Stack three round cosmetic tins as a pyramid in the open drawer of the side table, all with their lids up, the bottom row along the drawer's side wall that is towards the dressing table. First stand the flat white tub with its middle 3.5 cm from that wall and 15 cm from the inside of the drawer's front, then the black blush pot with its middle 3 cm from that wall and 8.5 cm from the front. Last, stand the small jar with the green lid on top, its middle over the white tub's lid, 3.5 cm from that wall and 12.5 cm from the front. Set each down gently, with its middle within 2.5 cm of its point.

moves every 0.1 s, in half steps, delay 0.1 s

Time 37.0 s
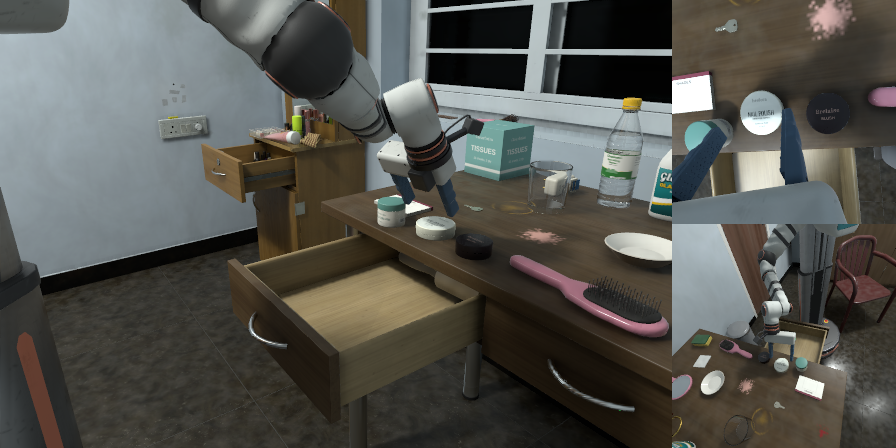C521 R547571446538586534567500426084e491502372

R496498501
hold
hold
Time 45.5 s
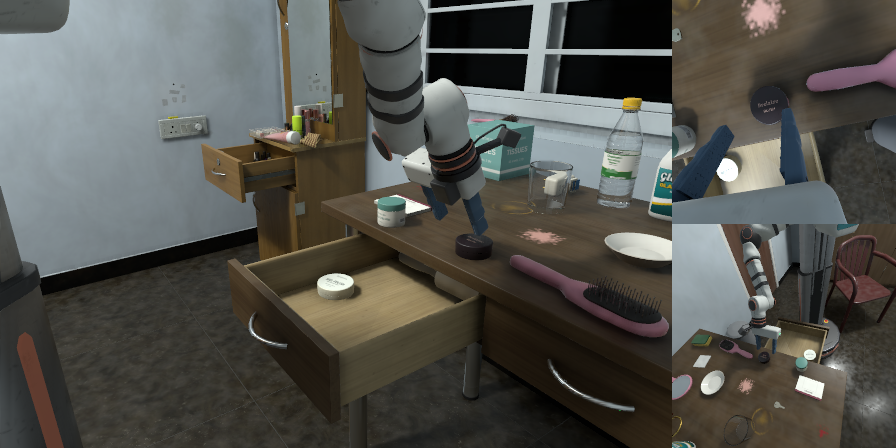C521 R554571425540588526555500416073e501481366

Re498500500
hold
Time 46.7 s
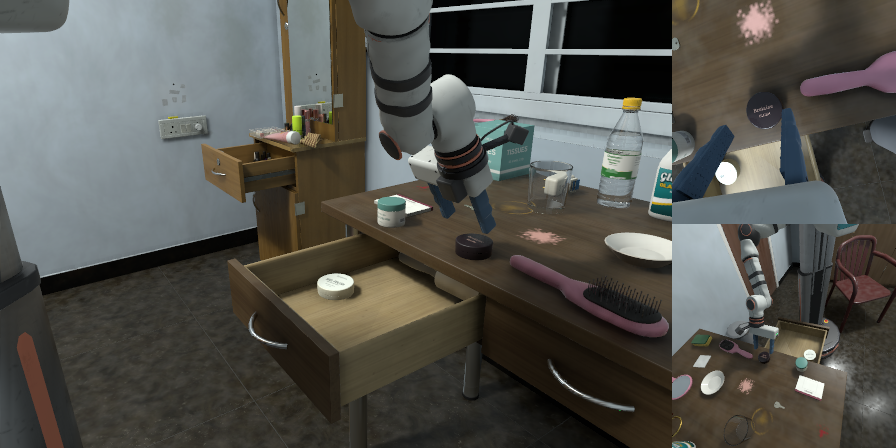C521 R555570424541588526554500416073e503478368

R506538510
R505538512
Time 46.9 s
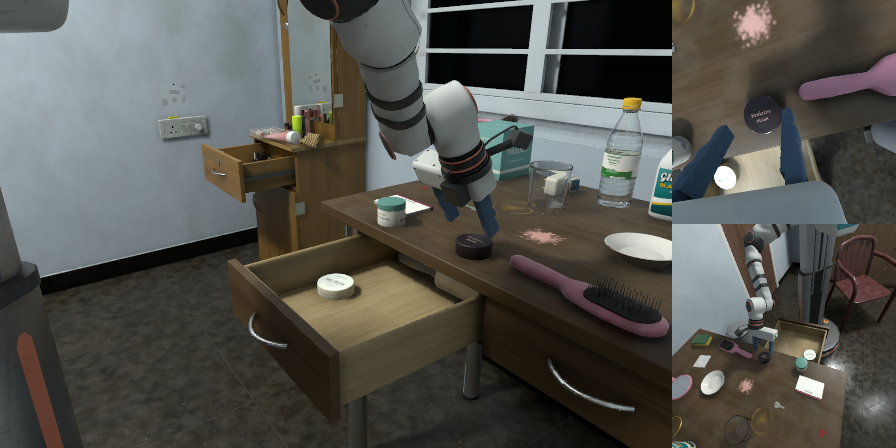C521 R557573425541588525553500415073e498488366

R503534511
R501528511
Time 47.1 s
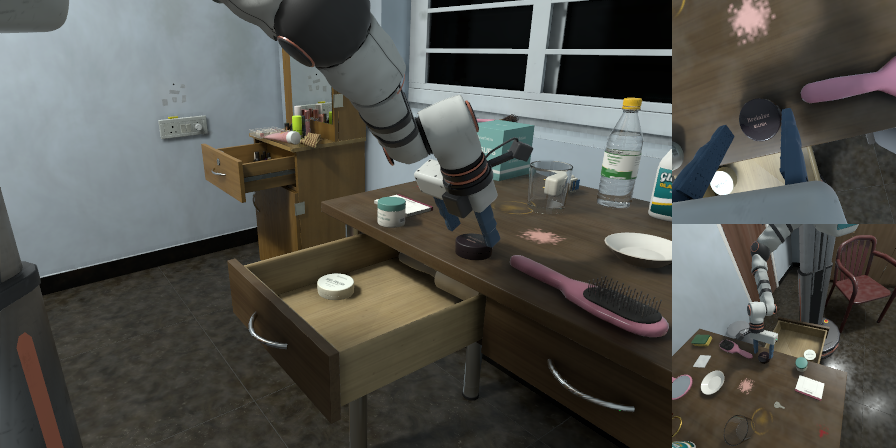C521 R558577426541588525553500415073e494497368

R498518508
R497508505
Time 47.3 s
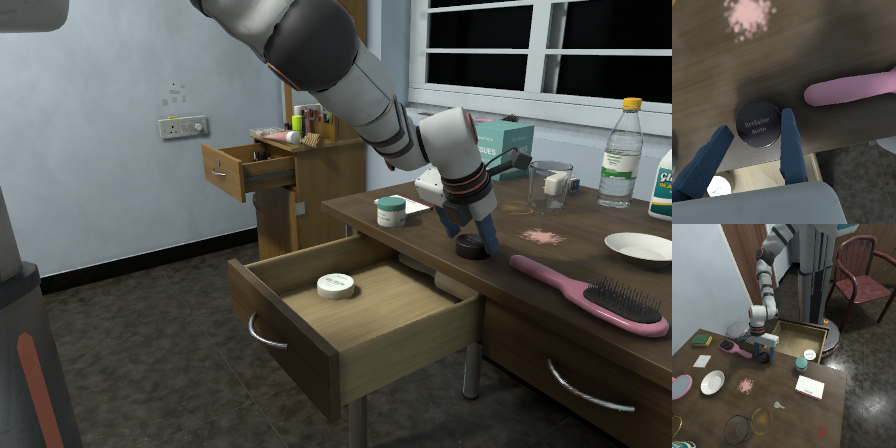C521 R559581427541588525553500415073e492502371

R497502503
R496500501500498500500
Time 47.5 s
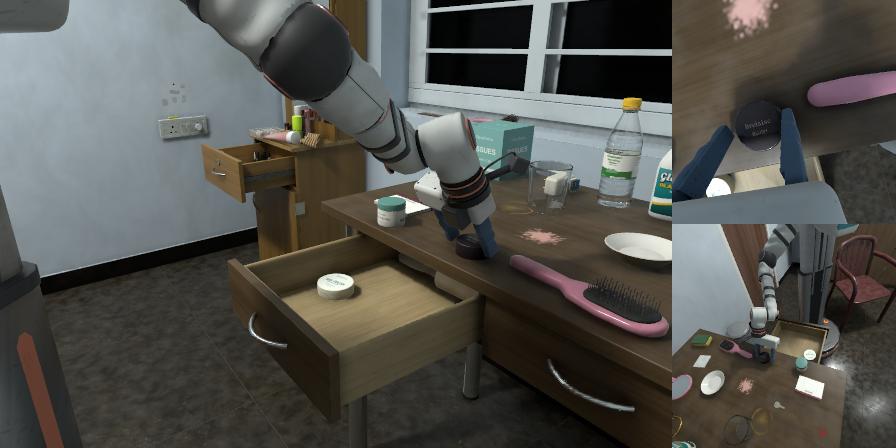C521 R559582428541588525553500415073e491503373

hold
R498498500500500500474
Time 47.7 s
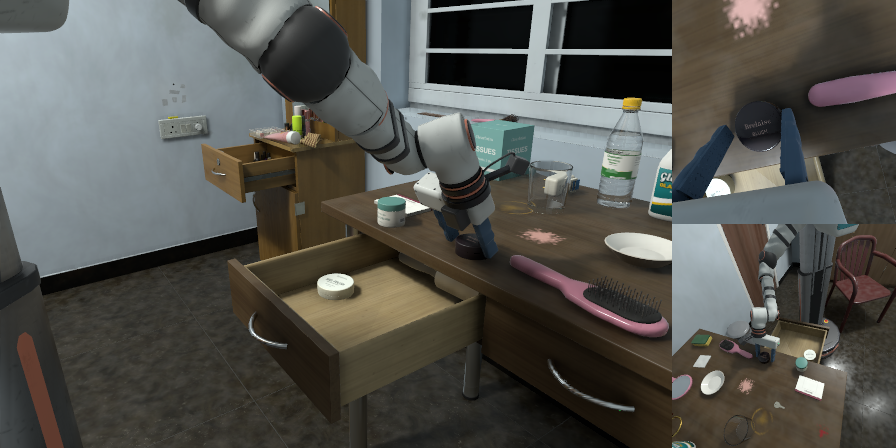C521 R558582428541588526553500416073e491503373

hold
hold
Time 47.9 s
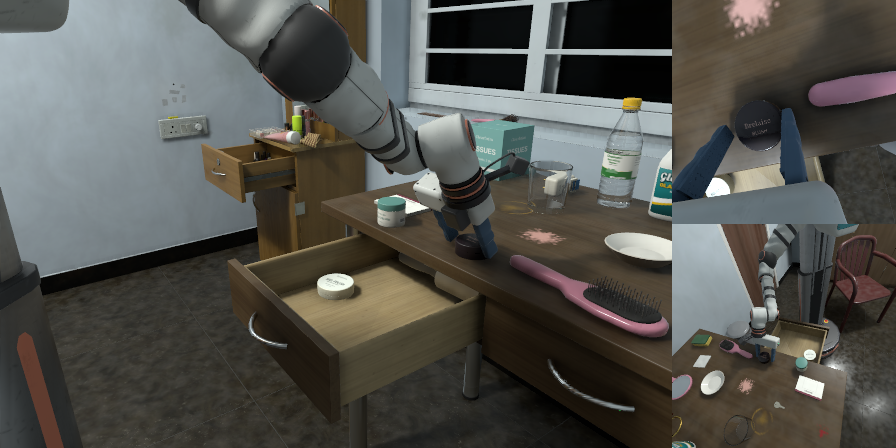C521 R558582428540588526554500416073e491503373

hold
hold
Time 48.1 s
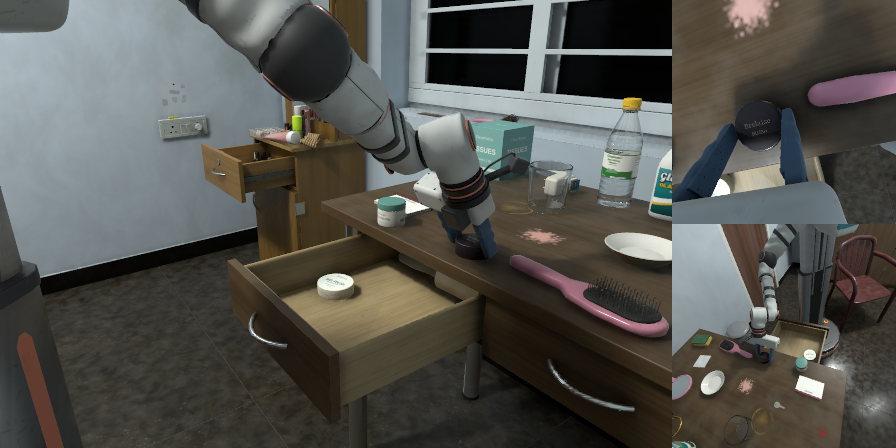C521 R558582428540588526553500415058e491503373

hold
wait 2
R500478500
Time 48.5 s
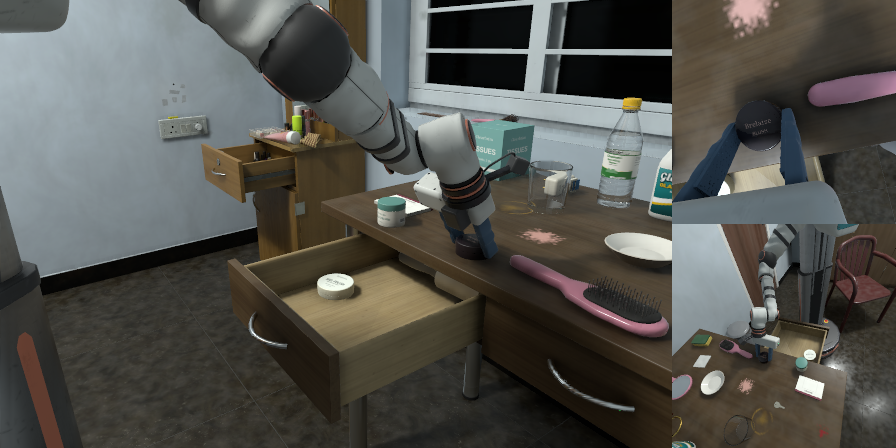C521 R558582428540588526553500415058e491503373

R500458500
R498456500
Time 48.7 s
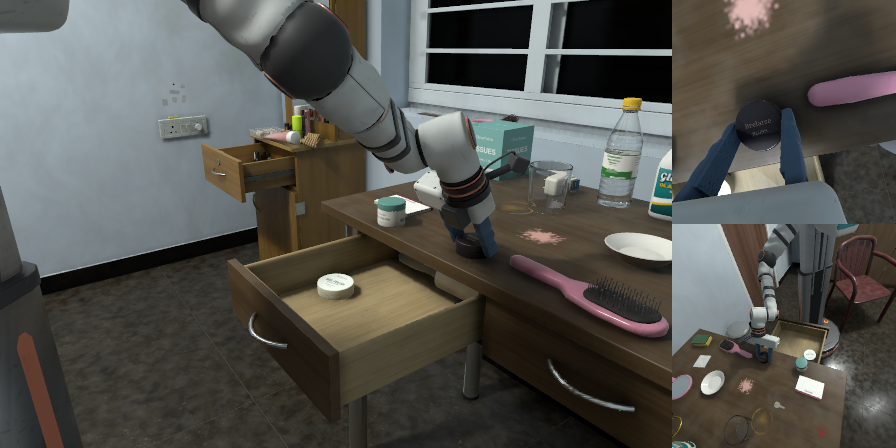C521 R559580428541588526553500416058e492501371

R496464499
R496478501
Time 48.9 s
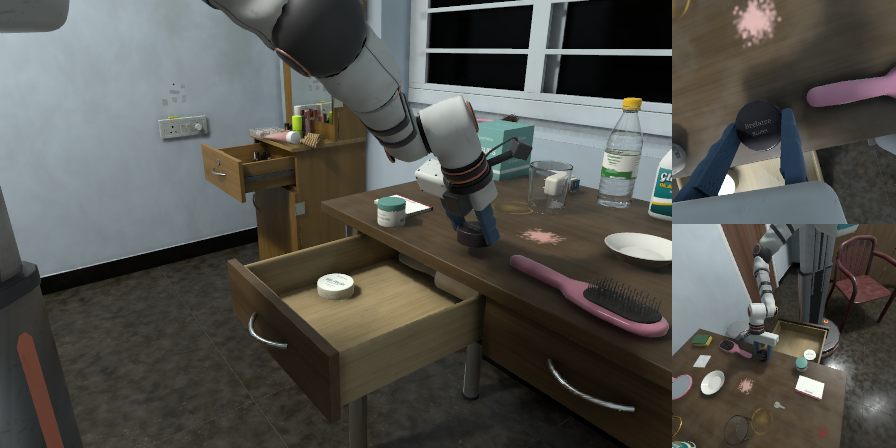C521 R559575428541588526553500416058e495496369

hold
hold
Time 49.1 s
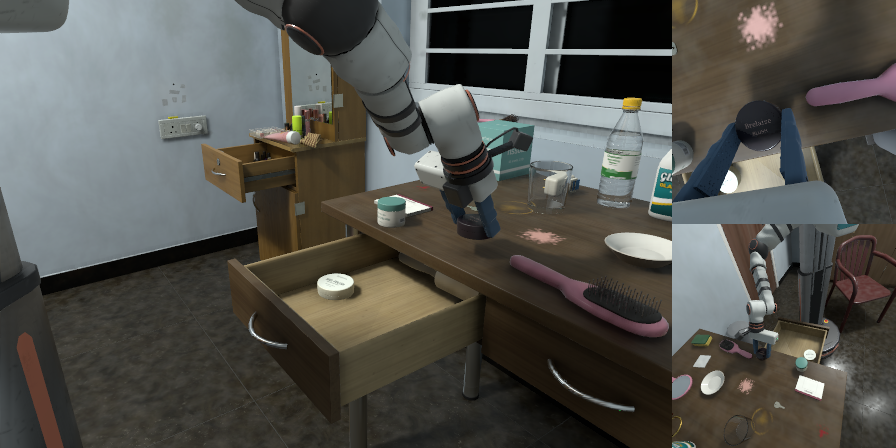C521 R558573428541588526554500416058e497492368

hold
hold
R476498506500496500500
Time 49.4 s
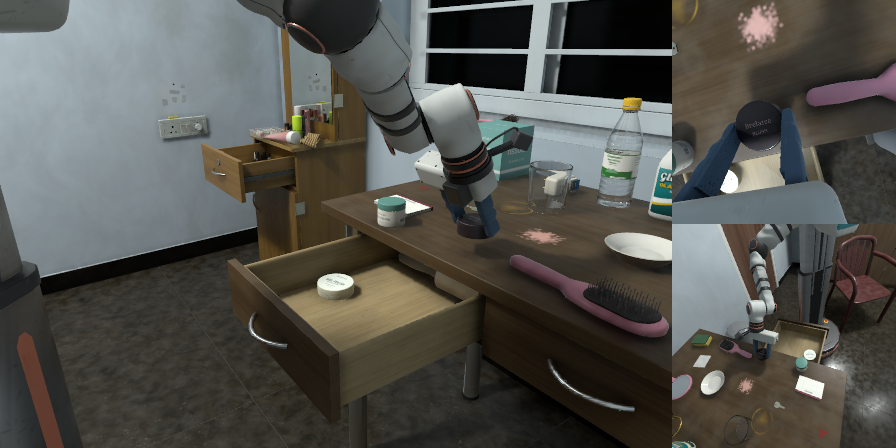C521 R558573428540588526553500415058e497492368

R450500512500492500500
R423502518500486500500
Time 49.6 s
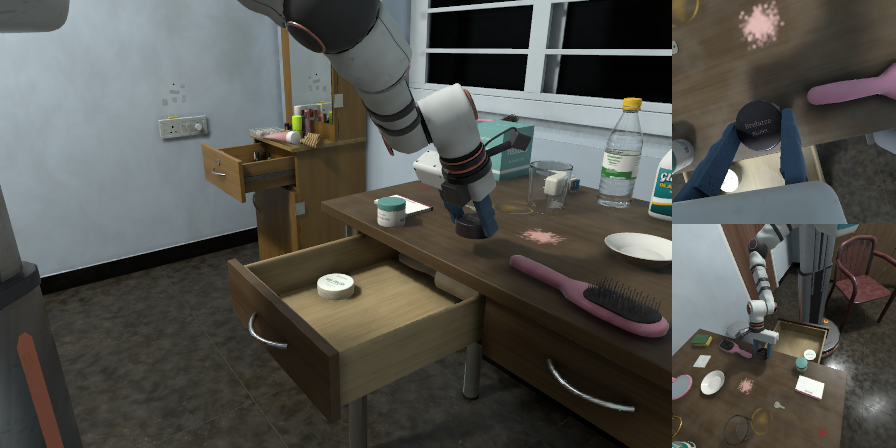C521 R557573428540588526554500416058e497491367

R404504521500482500500
R395506523500482500500
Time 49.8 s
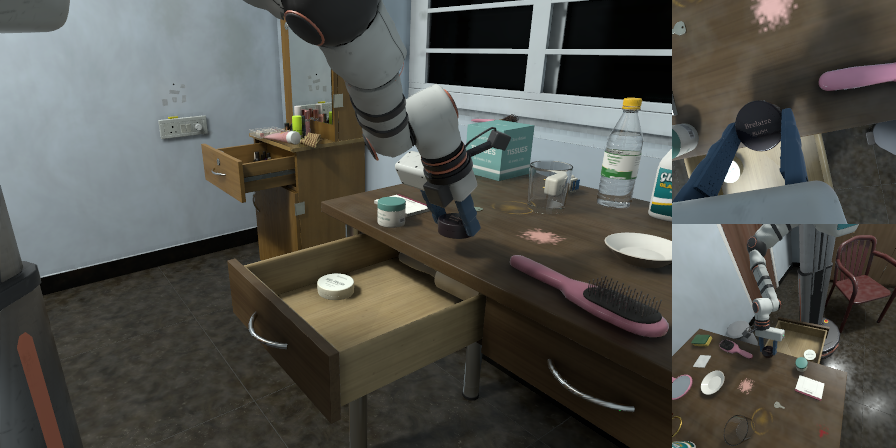C521 R549573430539588528559500419058e497490365

R395510525501482502500
R397516526501482502500
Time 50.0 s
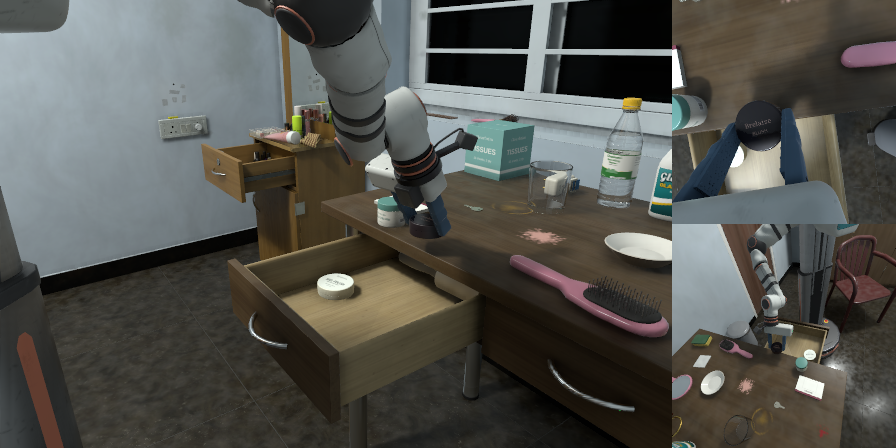C521 R537574433538587530564499423058e495491362

R399524524500482502500
R403534525500482500500
